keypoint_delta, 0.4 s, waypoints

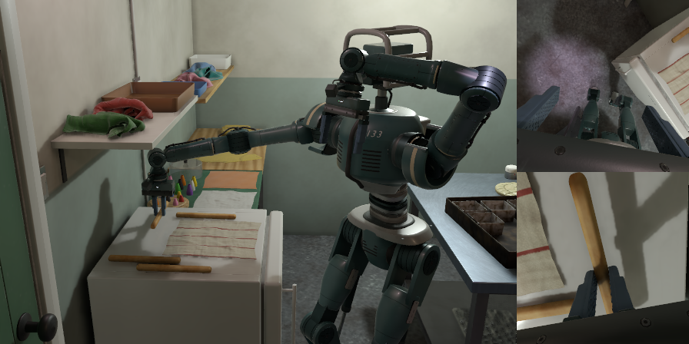R -362 729 1711, -1 100 0, -100 -1 5, 17. L 208 341 1241, -14 99 -10, -59 0 81, 110. Base. Camera 773, 0 32 95, 100 0 0

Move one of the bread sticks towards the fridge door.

R541466472497500499506500499 L500500500
